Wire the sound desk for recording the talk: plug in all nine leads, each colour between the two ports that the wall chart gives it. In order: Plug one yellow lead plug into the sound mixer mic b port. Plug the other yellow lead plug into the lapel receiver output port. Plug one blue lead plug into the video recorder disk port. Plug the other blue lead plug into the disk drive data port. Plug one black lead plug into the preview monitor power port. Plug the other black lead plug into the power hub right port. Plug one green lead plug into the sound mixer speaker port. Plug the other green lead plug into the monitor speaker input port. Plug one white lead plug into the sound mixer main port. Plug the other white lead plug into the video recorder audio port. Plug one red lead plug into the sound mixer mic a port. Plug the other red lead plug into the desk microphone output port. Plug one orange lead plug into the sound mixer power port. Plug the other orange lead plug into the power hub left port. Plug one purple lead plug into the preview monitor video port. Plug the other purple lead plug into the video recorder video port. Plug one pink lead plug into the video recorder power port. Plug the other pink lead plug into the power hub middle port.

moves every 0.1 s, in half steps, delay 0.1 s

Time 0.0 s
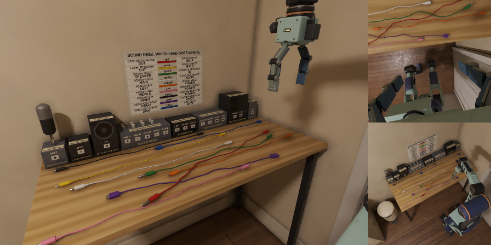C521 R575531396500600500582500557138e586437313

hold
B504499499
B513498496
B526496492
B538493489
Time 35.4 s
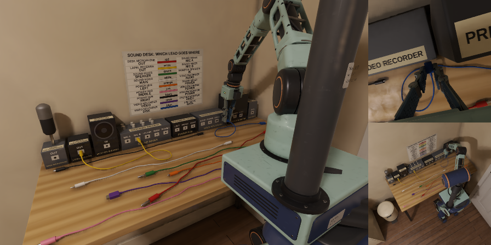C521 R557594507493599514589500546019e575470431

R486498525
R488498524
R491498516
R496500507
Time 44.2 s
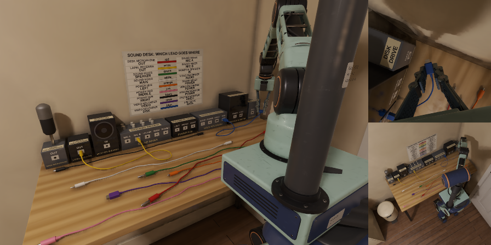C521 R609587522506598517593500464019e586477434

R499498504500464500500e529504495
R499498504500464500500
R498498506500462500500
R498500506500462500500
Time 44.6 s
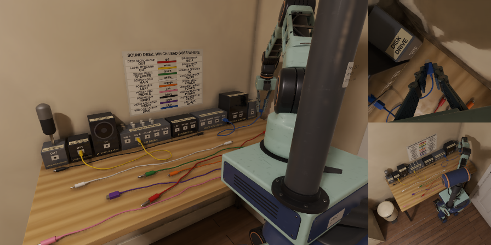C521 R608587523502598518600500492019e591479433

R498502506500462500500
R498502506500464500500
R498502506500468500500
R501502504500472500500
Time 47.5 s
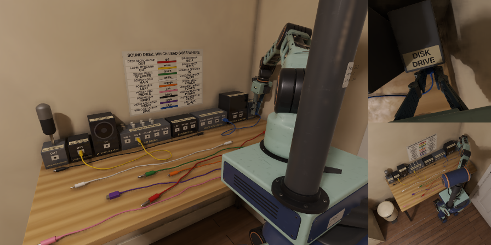C521 R605594534493598517588498547019e596497441

hold
R501502498500500500510
R501498498
R504480495
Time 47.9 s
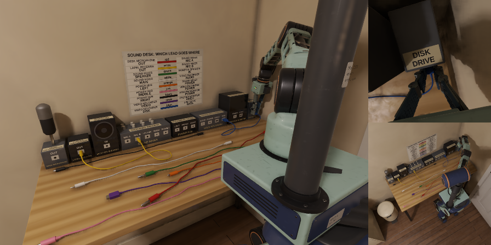C521 R605595534493598517588498547025e596496441

R502460486498502499494
R489450469499510502500
R473456453499520502500
R457472444498530499500
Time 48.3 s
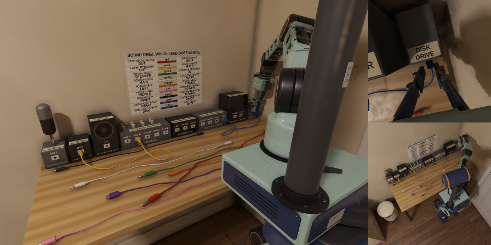C521 R604587529494598517591499542023e595484435

R443490444497534501500
R438500444497536501500
R440500445497536501500
R436500450499536502500
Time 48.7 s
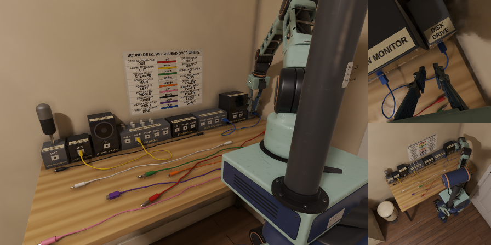C521 R592584517498598518599499517023e585470429

R433502453497536501500
R434502456497536501500e449470483
R433502459498536499500e449474483
R433502461498536499500e442480485
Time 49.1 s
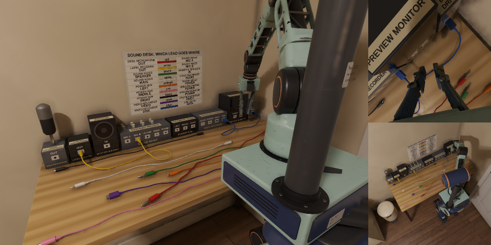C521 R578584507502598518599500489023e574462424

R428504464499536502500
R429504466499536502500
R429502466498536499500
R426502468498536499500
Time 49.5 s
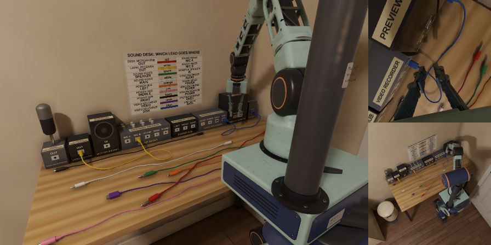C521 R562585499506598517593501462023e560459421

R426504468498536499500
R429504466498536499500
R426504468500538500500
R426504468500536500500
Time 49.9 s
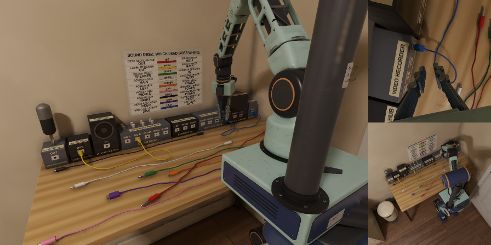C521 R546586492511598514578500438023e546458417

R429504466500536500500
R431504467500536500500
R434502470500534500500
R447502476498526499500
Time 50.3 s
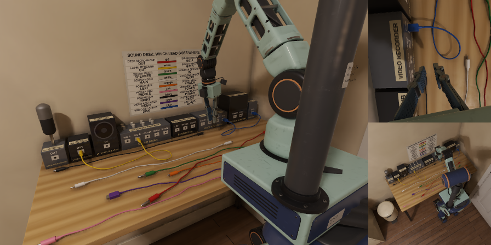C521 R530586485514598511559500419023e535459414

R459502483498518499500
R478502491500512500500
R487500494
R494500498499502502500
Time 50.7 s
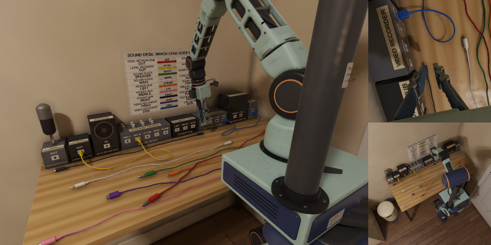C521 R523587482516598508548500412023e530460412

hold
R502500501
hold
hold
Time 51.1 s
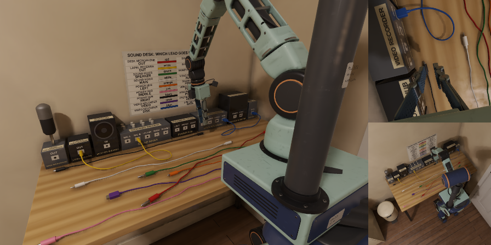C521 R522587482515598508547500412023e531460412

hold
R492516506500500500497
R482534509
R477552512
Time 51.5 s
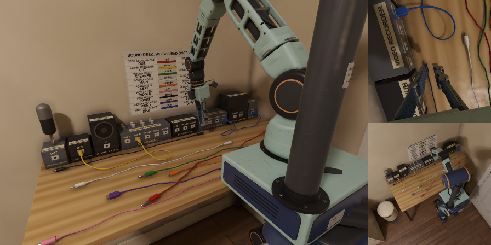C521 R520590483515599508547500412020e529463415

R479558512
R487552508
R495542503
R500530500
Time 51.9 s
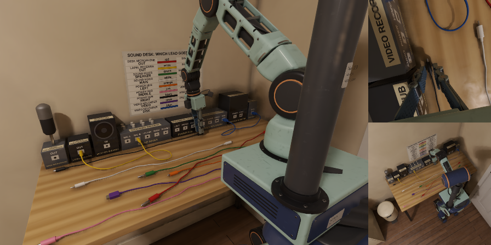C521 R517601485516598508547499412020e525470420

R500520500
R500510500
hold
R500508500500500500490
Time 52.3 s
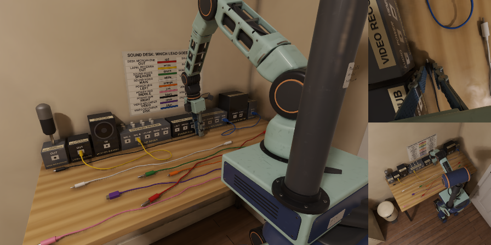C521 R517603485515598508547500412020e524472420

R500508500500500500490
R500506500500500500490
R500506500500502500487
hold
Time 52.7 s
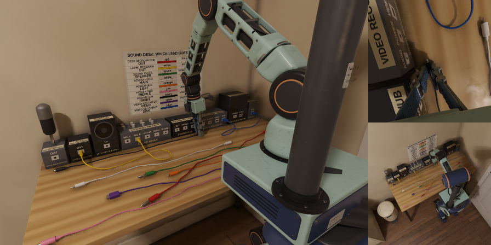C521 R517604485515599508547500412012e524472420

hold
hold
hold
R511488499500492500500
R523468499500484500500
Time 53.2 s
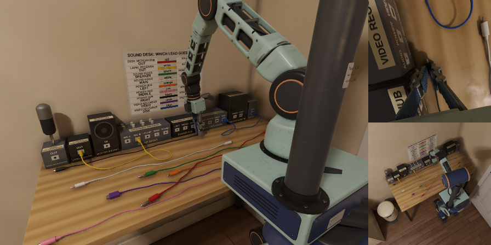C521 R518603484515598508549500413012e525471420

R539446502500476500500
R553438507500468500500e557452485
R562448516498466499500e566460492
R572464525498466499500e565474502
